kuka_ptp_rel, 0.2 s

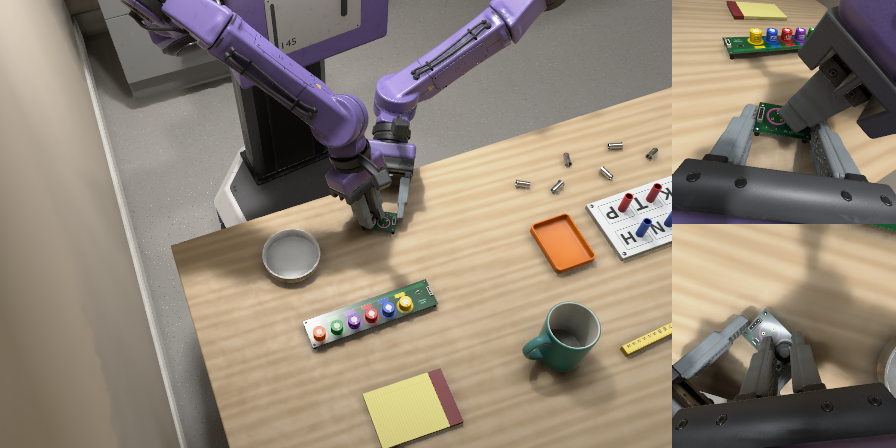R joints 148 14 32 111 118 41 29, 517 -87 30, 33 11 -94, 32 -95 0, 19. L joints 105 28 63 122 -2 58 86, 511 -62 20, 74 -54 -41, -59 -81 0, 59. Torso joints 567. Camera 1129 -445 1096, -49 23 -84, 45 89 -2

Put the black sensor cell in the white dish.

R: PTP_REL {A1 0.49, A2 0.42, A3 0.35, A4 -0.14, A5 0.20, A6 0.99, A7 -0.78}
R: GRIP(11.0)
L: PTP_REL {A1 -0.08, A2 -0.01, A3 -0.02, A4 -0.01, A5 -0.12, A6 0.03, A7 0.03}
L: GRIP(50.0)
